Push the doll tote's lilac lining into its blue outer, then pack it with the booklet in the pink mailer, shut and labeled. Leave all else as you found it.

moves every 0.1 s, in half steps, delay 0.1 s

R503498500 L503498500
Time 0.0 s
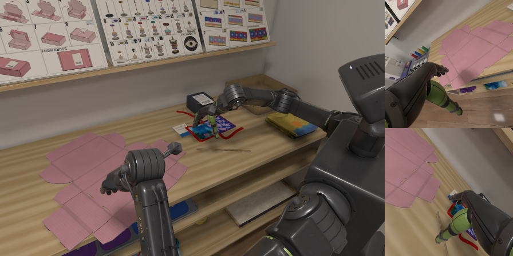C535 R517646454501600500425501566096t515488623i521606624m504606625r487607622l472604602e598621475 L462632355500600500574499433096t515512623i521394624m504394625r487393622l472396602e501629282

B501500495
B505501484
B510502468
B514503454
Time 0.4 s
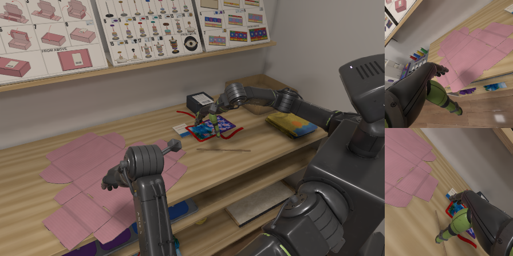C535 R520646459501600500428500570096t515488623i521606624m504606625r487607622l472604602e602621477 L460632363500600500571500430096t515512623i521394624m504394625r487393622l472396602e495630289

B518504442
B520504435
B521503432
B521503433
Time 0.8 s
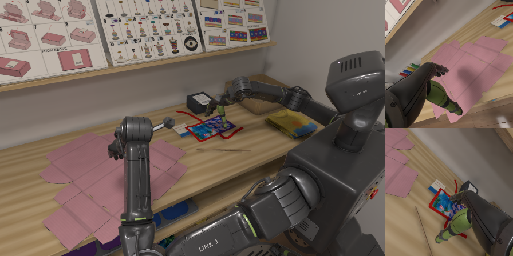C535 R533646480501600500443501582096t515488623i521606624m504606625r487607622l472604602e618621481 L456633396501600499556499417096t515512623i521394624m504394625r487393622l472396602e476630317

B519503437
B516503447
B513503459
B508502473
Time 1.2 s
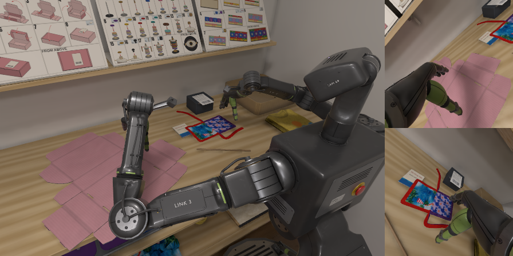C535 R547646494501600499456501590096t515488623i521606624m504606625r487607622l472604602e629621482 L458632423500600499543499410096t515512623i521394624m504394625r487393622l472396602e467630339

hold
hold
hold
hold
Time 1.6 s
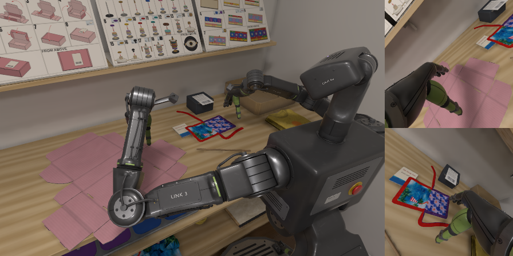C535 R550646496501600500459501591096t515488623i521606624m504606625r487607622l472604602e633621482 L459632428500600499540499408096t515512623i521394624m504394625r487393622l472396602e464629346

hold
hold
hold
hold
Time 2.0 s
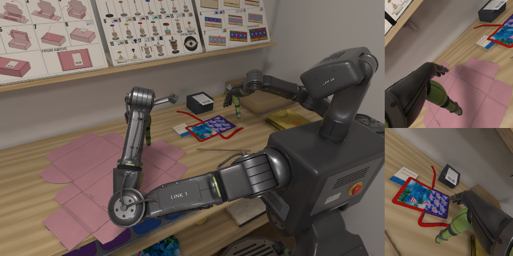C535 R550646496501600500459501591096t515488623i521606624m504606625r487607622l472604602e633621481 L459633428500600499540499408096t515512623i521394624m504394625r487393622l472396602e464630346

hold
R502500499
R500502494497498503500
R497506487493496504500
R495508481487494506500e506500500
